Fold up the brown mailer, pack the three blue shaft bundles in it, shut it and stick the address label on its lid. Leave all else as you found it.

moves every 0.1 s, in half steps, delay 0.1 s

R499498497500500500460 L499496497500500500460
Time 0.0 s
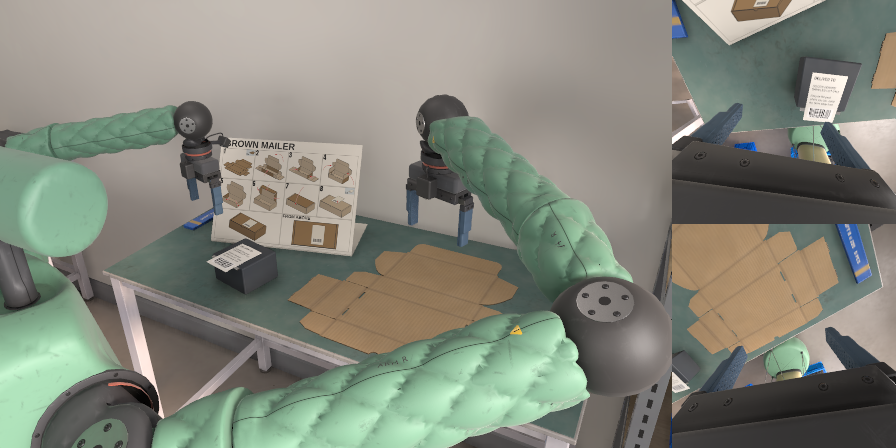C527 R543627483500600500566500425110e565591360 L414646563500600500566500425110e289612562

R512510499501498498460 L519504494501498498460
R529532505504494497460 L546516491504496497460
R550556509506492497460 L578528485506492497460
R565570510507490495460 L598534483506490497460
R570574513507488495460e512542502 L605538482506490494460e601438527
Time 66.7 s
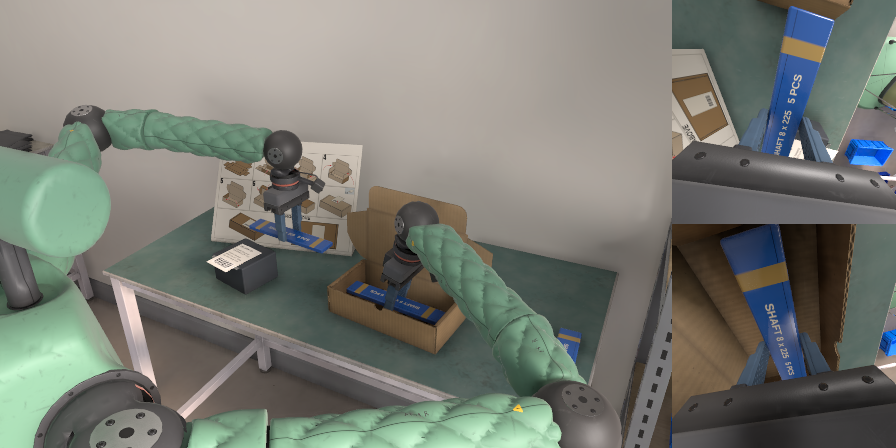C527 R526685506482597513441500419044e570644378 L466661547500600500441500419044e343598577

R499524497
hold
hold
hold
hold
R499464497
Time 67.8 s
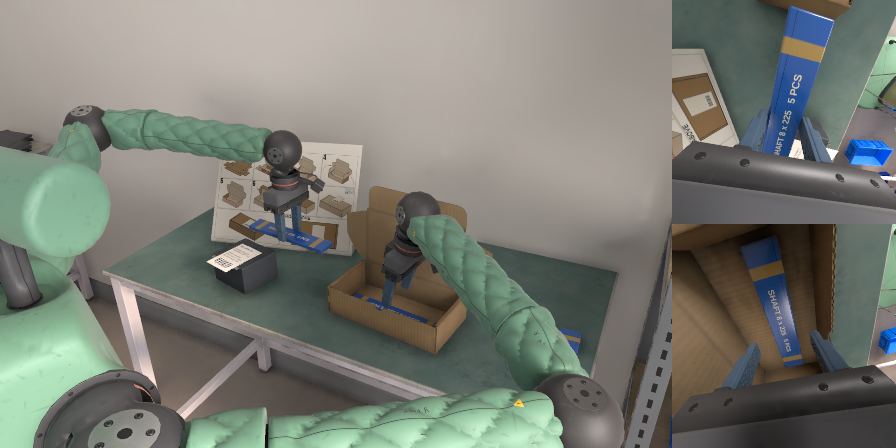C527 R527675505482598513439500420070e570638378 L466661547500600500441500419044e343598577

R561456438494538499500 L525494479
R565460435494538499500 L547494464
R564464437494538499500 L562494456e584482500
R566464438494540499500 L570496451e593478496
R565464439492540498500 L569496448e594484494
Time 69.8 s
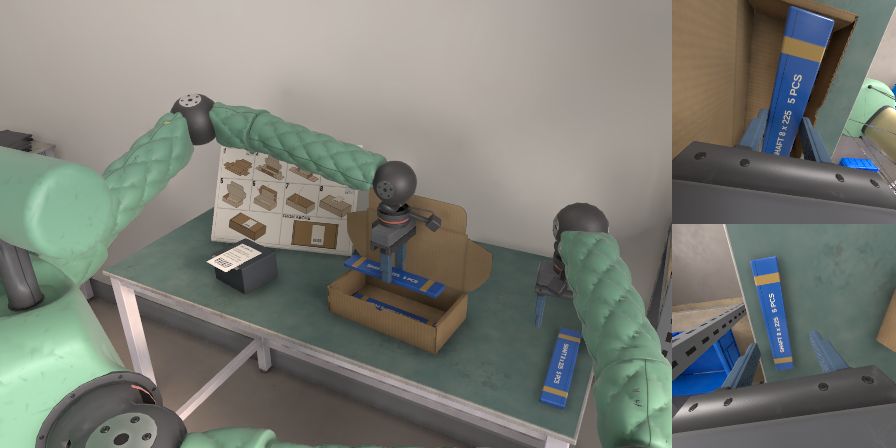C527 R603672463499600501409499542070e571630340 L526667506499600500441500419044e413590562

R498542499
hold
R497496501
hold
hold
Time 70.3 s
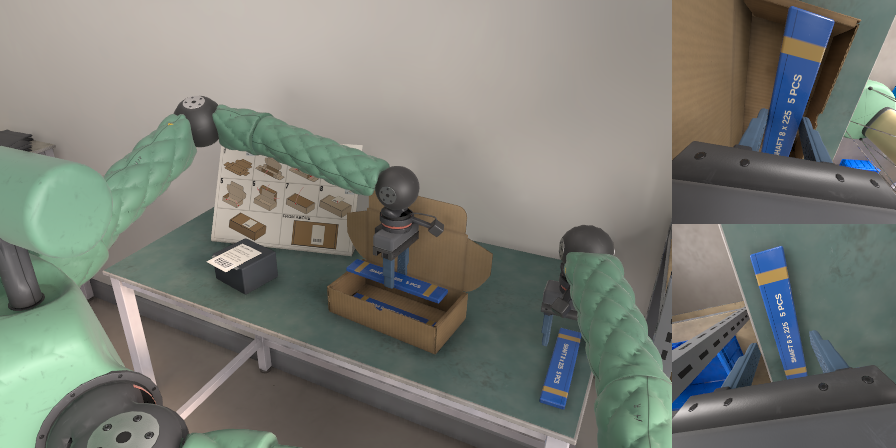C527 R605681462500600500412500547070e571633339 L526668506500600500441500419044e415591561

hold
R495496502 L496496503
R493494505 L494494503
R493494505 L493494505
hold
hold
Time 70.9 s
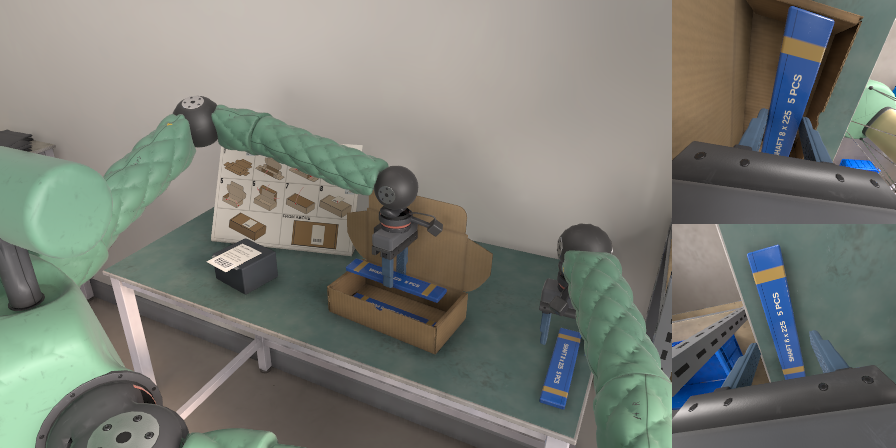C527 R604680463500600500412500547070e571633340 L526668507500600500441500419044e414591562

hold
R496524500 L498530499
R496548500 L497564501e520542504
R496556498 L496582503e523548503
R498540499 L499572502e521542502
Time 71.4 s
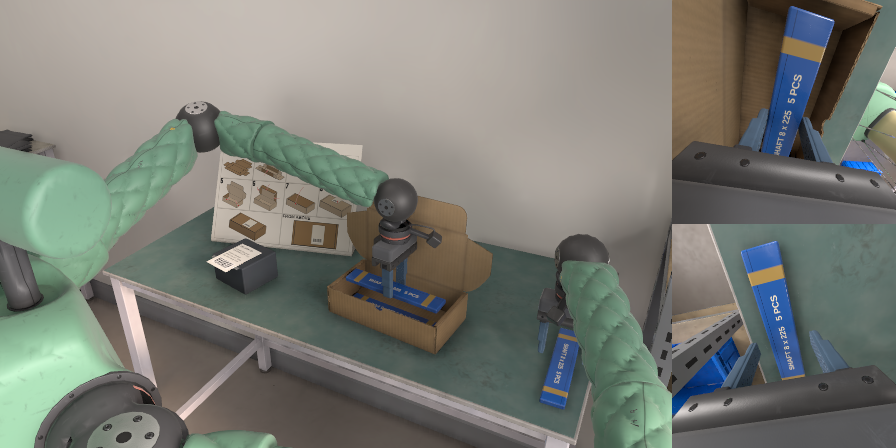C527 R604687463500600500412500547070e571635340 L526677507500600500441500419044e415594562

R497524501 L497554501
R496512500 L496536498
L496518500
hold
hold
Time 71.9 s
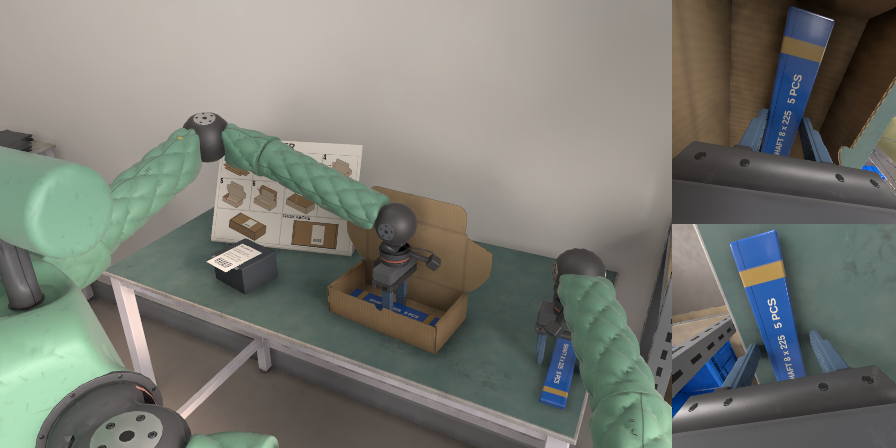C527 R604693462500600500412500547070e571638340 L526689507500600500441500419044e417601563

R499496502500502500460 L497500501500500500521
R499496502500502500460
R498496499500500500460
R498496499498500499460
R497496501500500500460
R497496501500500500490
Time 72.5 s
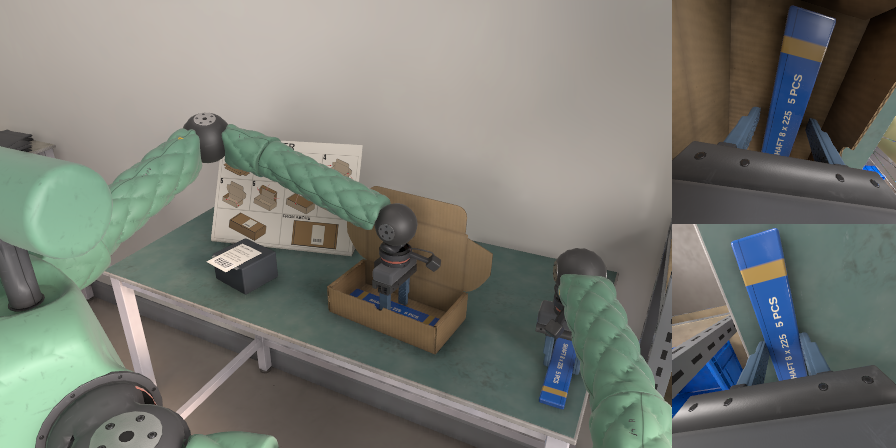C527 R604693463500600500412500547044e571638340 L526689507499600500441500419065e417601563

R496496498500500500490
R496496498501500498490
hold
R497496501
hold
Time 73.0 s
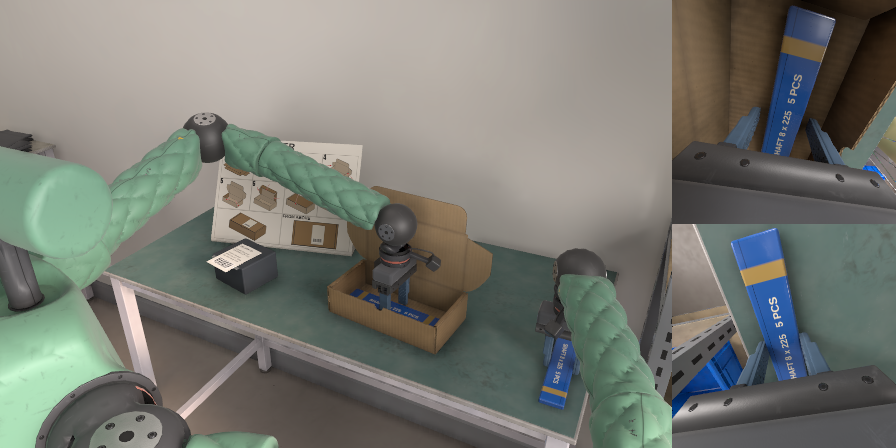C527 R604693462500600500412500547044e571638340 L526689507499600500441500419065e417601563

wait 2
L498464499
R497492501500498500500 L496430500501498498460e499476493
R488466498500488500500 L493406501501494498460e490462493
R475438496498478499500 L486408504500488500463e488462493
R454416493498468499500 L474424511500476500500e479470500
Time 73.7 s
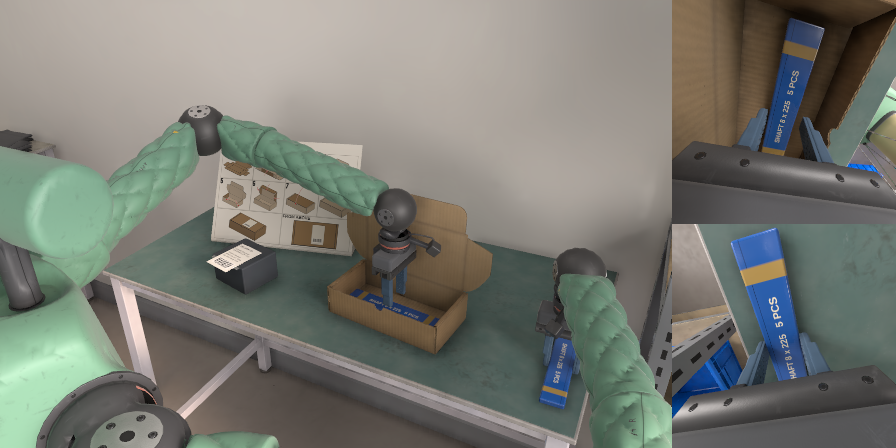C527 R604691462500600500410500544044e571638339 L526678507500600500443500418035e415595563

R435412490500464500500 L462446516500468500500e472478505
R423416486500462500500 L456460519500462500500e466484509
R417424485500460500500 L454464523500460500500e463484510
R411432493500460500500 L452464522500460500500e460484510
R404438501500460500500 L449464523500462500500e458486511
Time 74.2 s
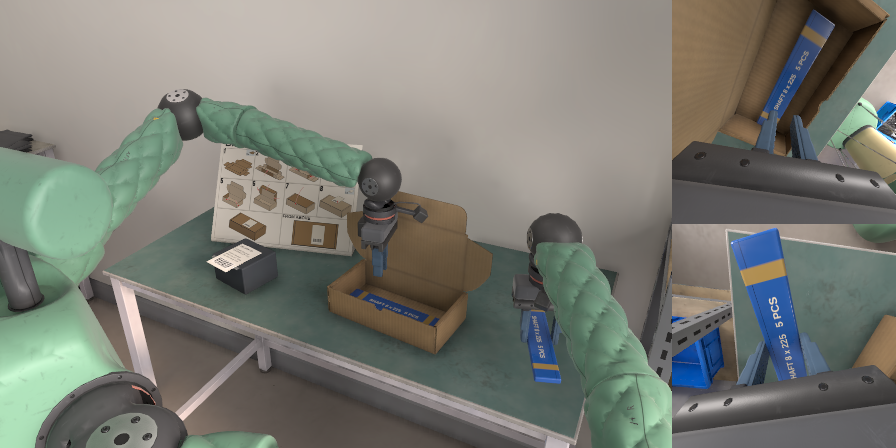C527 R588672459501600500401501514044e570631335 L517664511500600501468501405019e404586564

R404450518500460500500 L449466523500462500500e456488510
R403458536499460502500 L450468525500462500500e457488508
R407470554499462502500e509488568 L449470527498462499500e455488508
R411476563500462500500e507488579 L449470527500462500500
R417484569500460500500e506494585 L451472528500462500500
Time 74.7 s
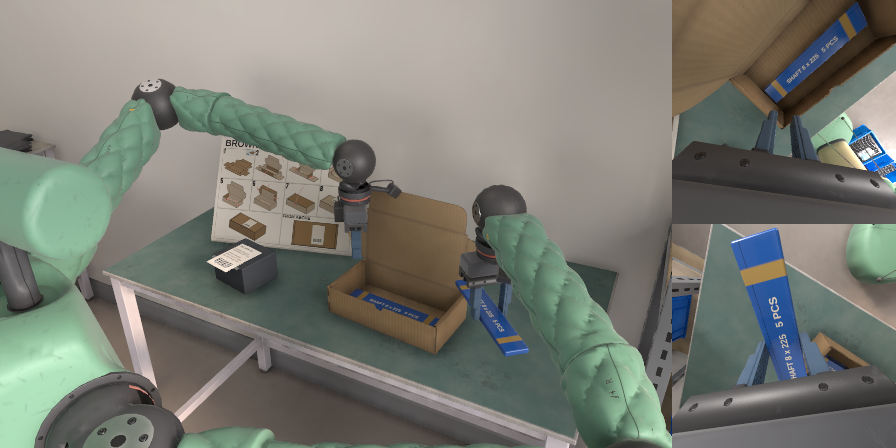C527 R564661465500600500402500479044e571626341 L505656517500600500502500400019e389581567

R419490574500460500500e504498593 L451474528499462502500
R420496580500460500500e501502603 L451476532499460502500
R424498582500462500500e498504606 L449478536500462500500
R428500582500462500500e494504604 L451478535500462500500
R428502582500460500500e490504602 L451478535500462500500
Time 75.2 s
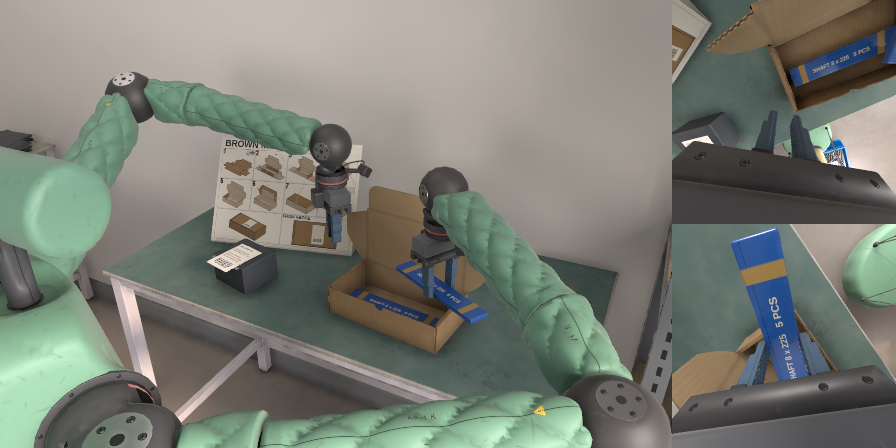C527 R544660484500600500416500446044e572624363 L492650525500600500536500407019e375577568

R430508583500460500500 L452476533500462500500
R435514578502462501500 L451476532500460500500
R449528561502470501500 L451474532500460500500
R467536539500480500500 L452474531500462500500e456498501
R485524515500492500500 L456472526502464501500
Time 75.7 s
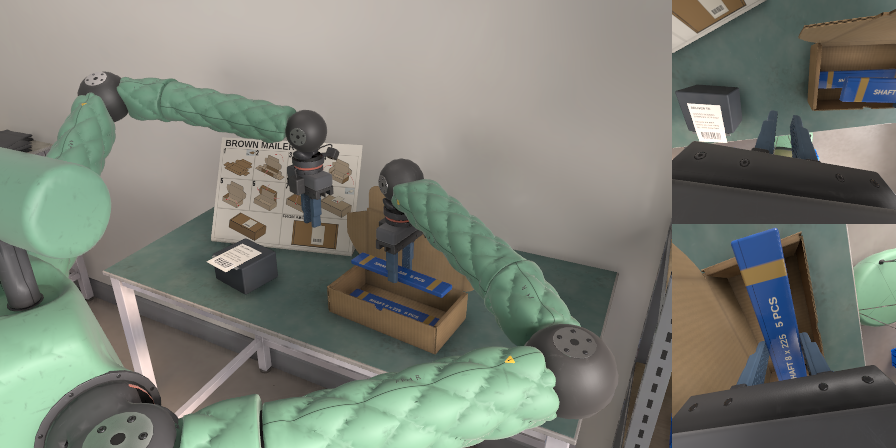C527 R528664505500600500438500421044e568626386 L480645535500600500566500425019e359577569

R496508503 L461472522502466501500
L475480512500478500500
hold
hold
hold
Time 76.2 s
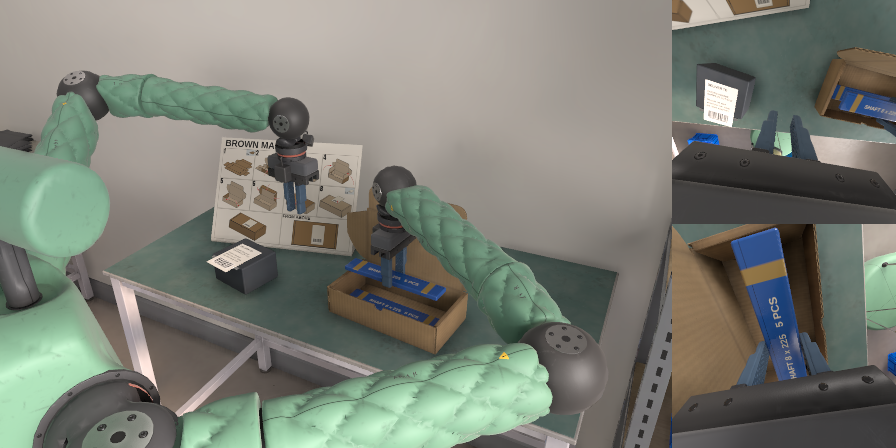C527 R526668507500600500441500419044e568627389 L472640540500600500581500442019e349576569

hold
hold
R500494496 L500496496
R502494492 L502496492
hold
hold
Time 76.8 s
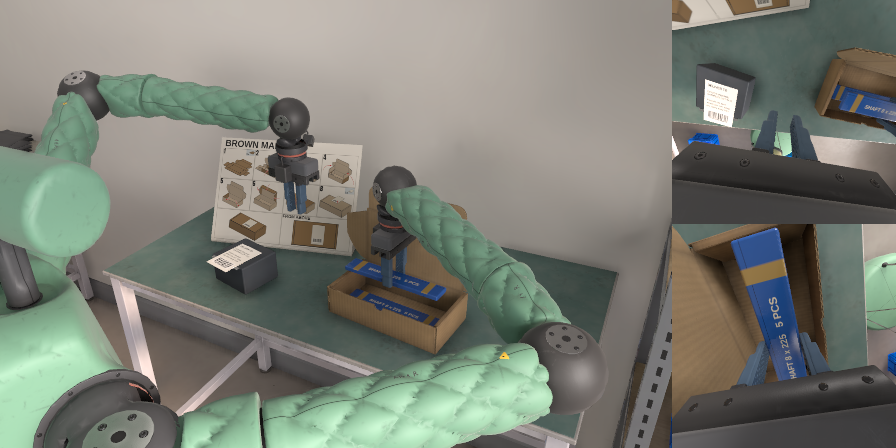C527 R526668507500600500441500419044e568627389 L472640539500600500581500441019e349576569

hold
L499496497
R499500497
R500526496
R500556496
R500570496
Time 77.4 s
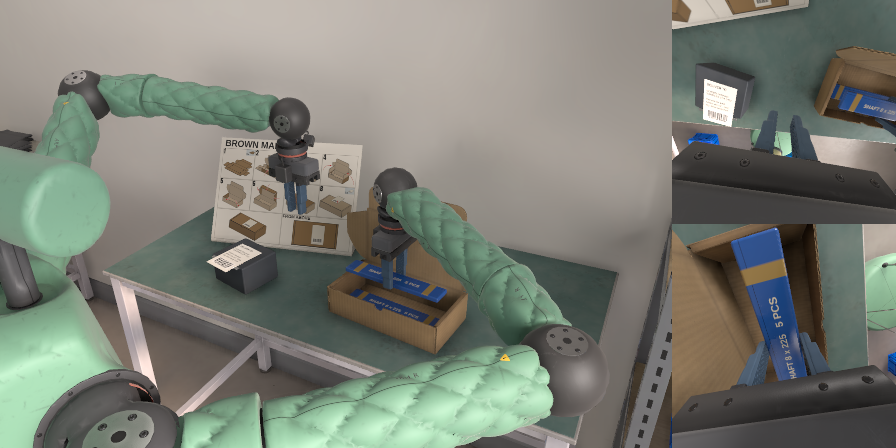C527 R526670507500600500441500419044e568628388 L472640539500600500581500441019e350576569

R500564496
R500548496
R499536497500498500521
R498518499
hold
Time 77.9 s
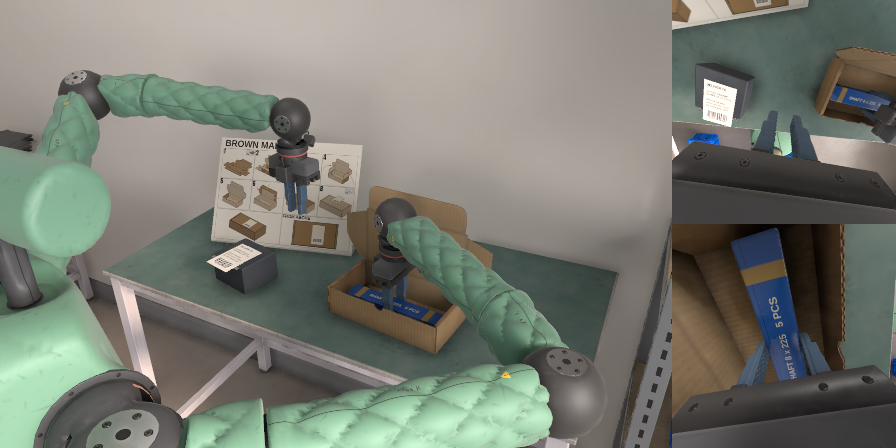C527 R526686506500600500441500419044e568637388 L472640539500600500581500441019e350576569

hold
hold
hold
hold
R500464496
R501428494502500501460
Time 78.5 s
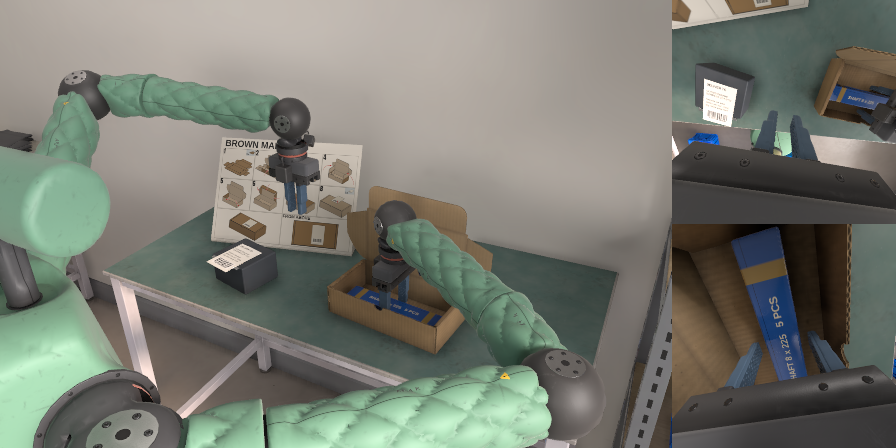C527 R526687506500600499442500419065e568637388 L472640539500600500581500441019e350576569

R511402488503500499460
R523402478500498500460e502452483
R541410466500492500460e505458471 Le513500500
R558418456500486500465 L506494497
R569424448500482500500 L531482494
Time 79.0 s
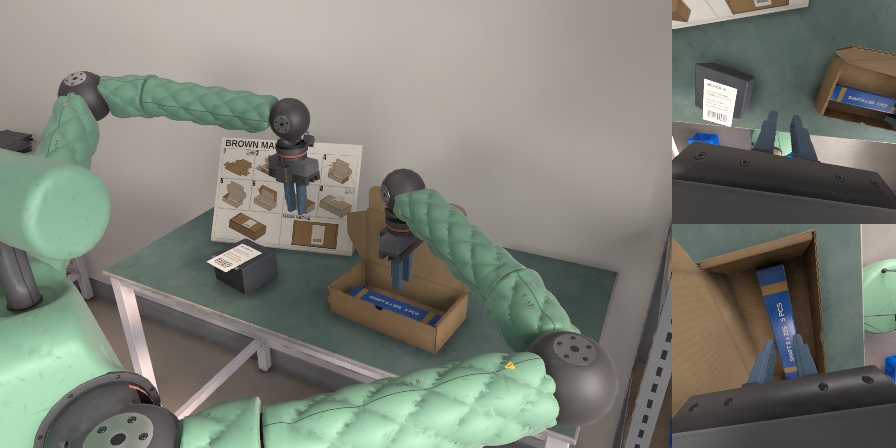C527 R531666502500600500444500417025e569627383 L472640539500600500581500441019e350576568

R571428448500480500500 L559474491
R573428453500480500500 L584458491
R577428458500480500500 L598450491e607470478
R581432469500480500500e497458471 L601446489e610470473
R589434478498480499500e495446479 L603444485e612474470
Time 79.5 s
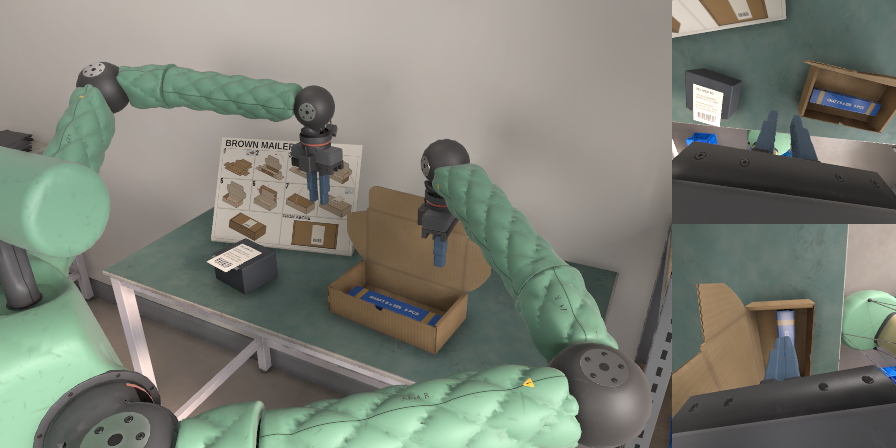C527 R549648491500600500458500409000e571620369 L488633538500600500581500441019e365570566

R590452501498482499500e494464506 L600448483e612482470
R595472522501484498500e495488529 L604450484e617486465
R593508539501490498500 L606458485e616492463
R584536546 L604466484e614500462
R557568538 L575494488e587510474
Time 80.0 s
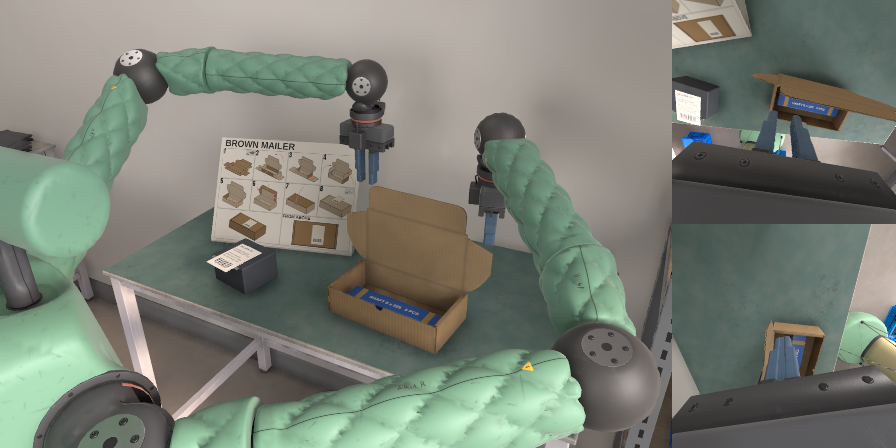C527 R574639493500600500472500404000e570612369 L516621534500600500581500441019e391563557

R534586525 L543518492
R511584513 L513520498
R500566504
R495536502
R496512498500500500500
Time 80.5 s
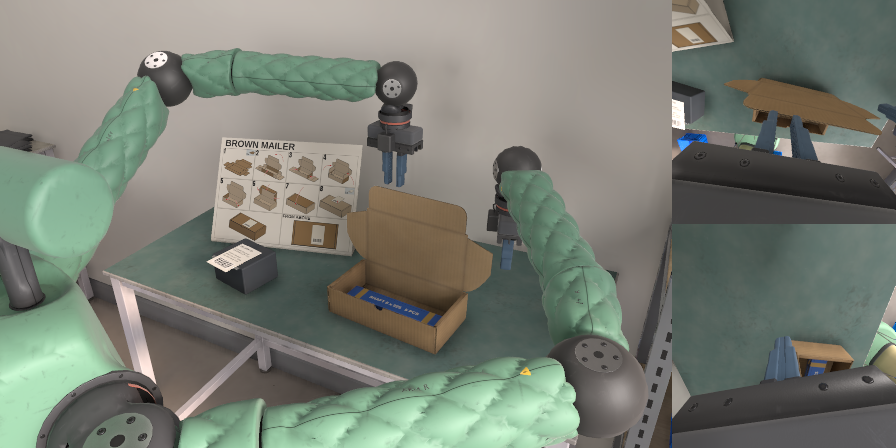C527 R583658499500600500472500404000e570620373 L527622533500600500581500441019e401564553

R497498501
hold
hold
L497498501
L496498503
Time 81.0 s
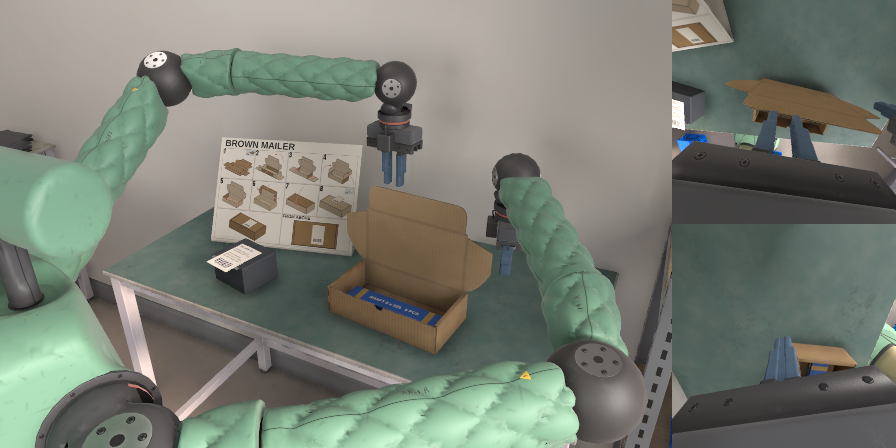C527 R583660499500600500472500404000e570622373 L527622533500600500581500441019e402564554

R495496504 L494500503
R495496504 L494498503
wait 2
L497498501
hold
L496504503
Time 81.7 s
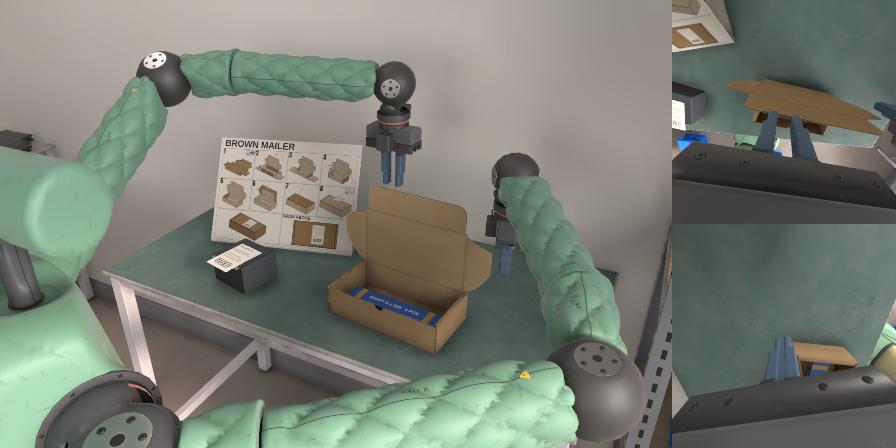C527 R582660499500600500473500404000e570622374 L527623533500600500581500441019e401564554

L495510502
L495516502
L494516499
L483512482
L468508462e497500501
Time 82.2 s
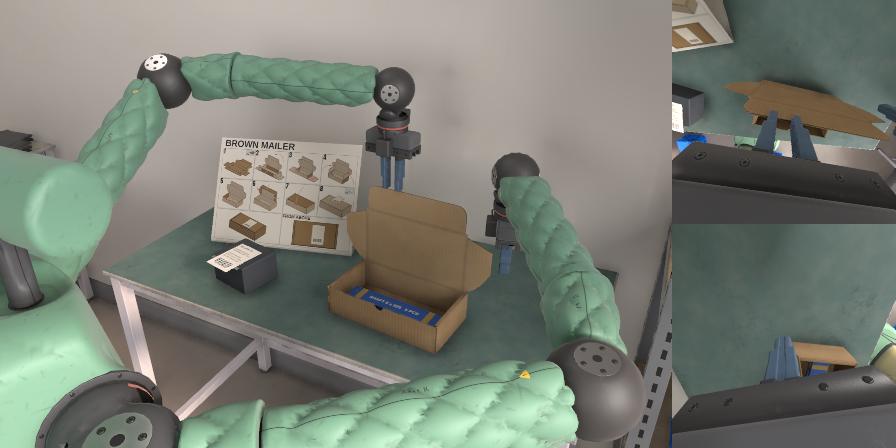C527 R582660499500600500473500404000e570622374 L527626534500600500581500441019e401566555

L458516448e493498501
L454524441e494502503
L460536449e498510508
L466548457
L476566473
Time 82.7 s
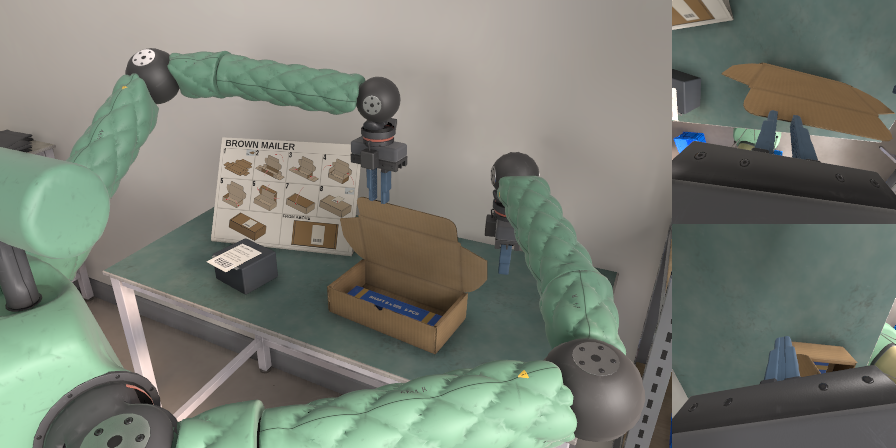C527 R582660499500600500472500404000e570622374 L518628521501600500581500442019e396563555

L485580485
L496576498e520534513
R496494500 L502560505e523528508
L508550515
L511542522
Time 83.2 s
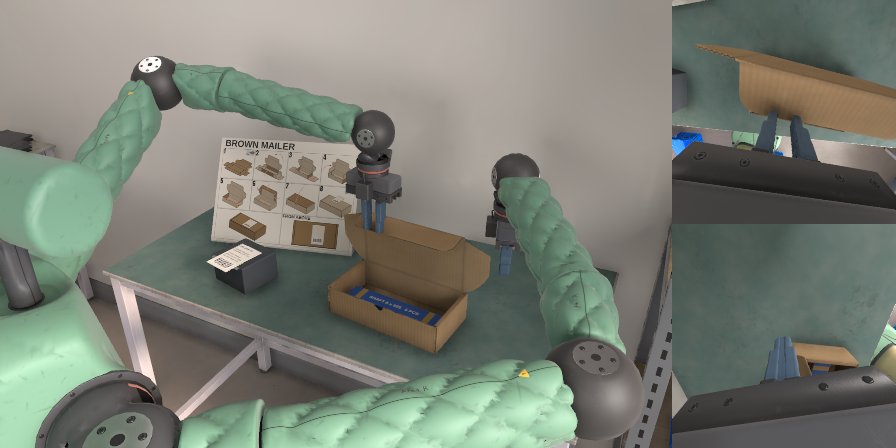C527 R583661500500600500472500404000e570622374 L516644518500600500581500442020e396568558

L502508508
L488466489
L487426486e498476487
L495410497500498500480e501472482
L500410509500494500500e501476485
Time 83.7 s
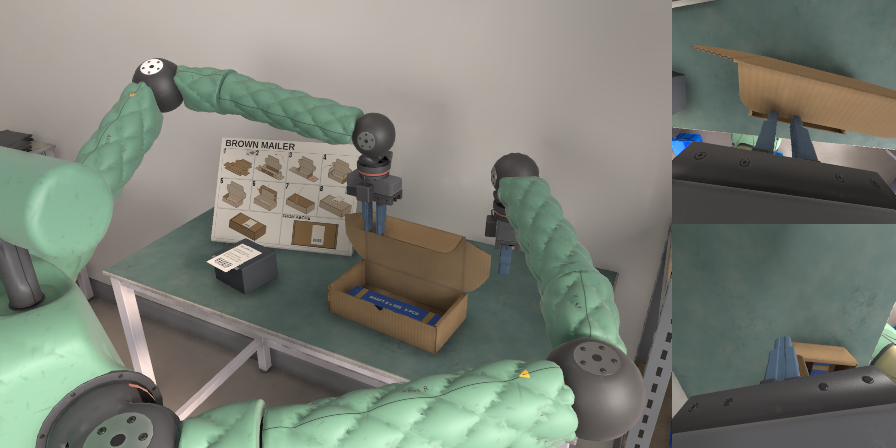C527 R582660499500600500472500404000e570622374 L516642519500600500581500441019e396567558

L497424519500488500500e501484489
L488440535500476500500
L479456548500466500500
L470474559500460500500
L468486564500458500500e475502509
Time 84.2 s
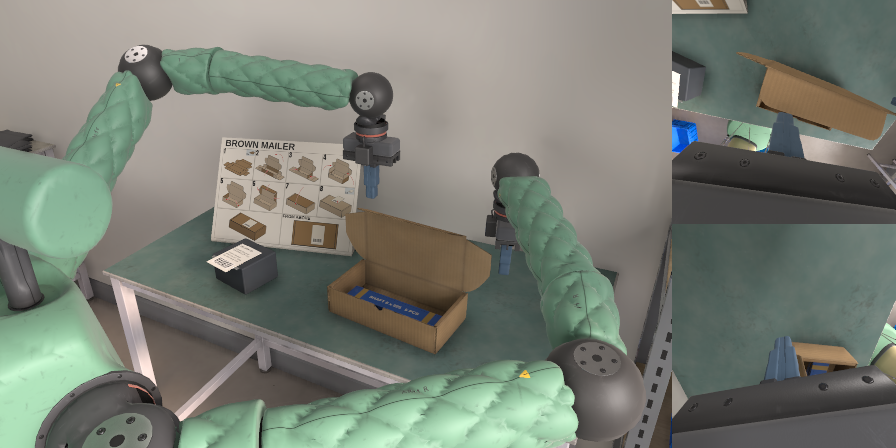C527 R582660499500600500472500404000e570622374 L514625525500600500589500455000e391561555

L468500564500460500500e476504510
L470508563500460500500
L471518562500460500500
L470526559502460501500
L473532554502460501500e489514512
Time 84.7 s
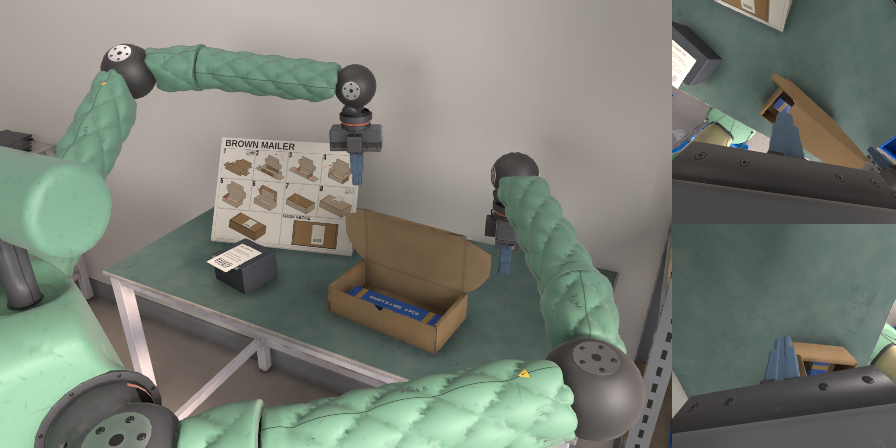C527 R582660499500600500472500404000e570621374 L507625542500600499600500490000e381561558

L475538550501458498500e492514511
L478546545501460498500e496518512
L480554541500460500500
L487558532500460500500
L491562525500458500500e514550528
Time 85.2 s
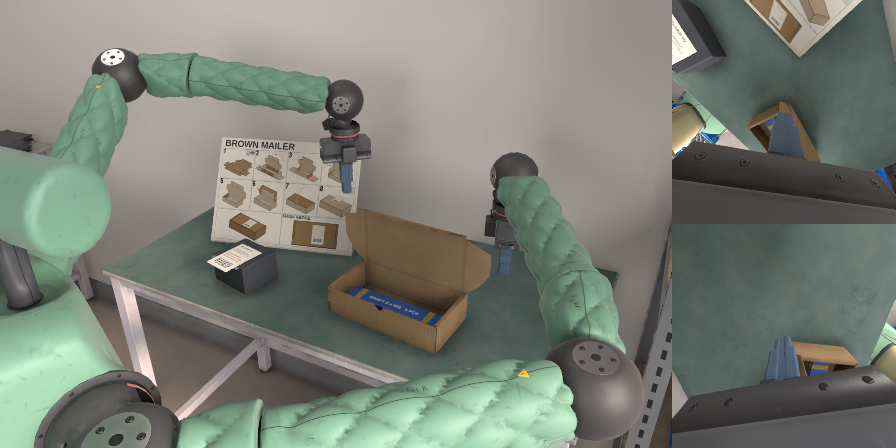C527 R582660499500600500472500404000e570622374 L501637554500600500597500526000e375563561

L497566514500460500500e521554528
L502568505500462500500
L504568497502474501500
L500566496
L497540496
